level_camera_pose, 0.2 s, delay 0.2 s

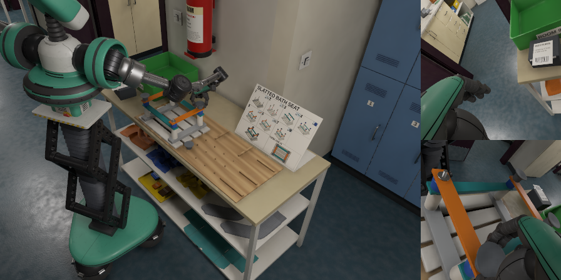R -40 1048 1526, 0 100 0, -98 0 20, 35, tips 15 20 124, 24 70 125, 6 70 125, -10 40 66, -21 39 59. L -822 889 1700, 0 100 -1, -34 -1 -94, 96, tips 15 12 123, 21 -106 124, 4 -106 125, -13 -107 122, -28 -104 102. Base. Camera 1220, 1 65 76, 100 -2 0
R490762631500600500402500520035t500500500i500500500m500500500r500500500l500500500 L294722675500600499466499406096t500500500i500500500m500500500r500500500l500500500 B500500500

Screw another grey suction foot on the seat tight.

R490762631499600500402500520017t502517496i499496499m500497498r500500497l501501497
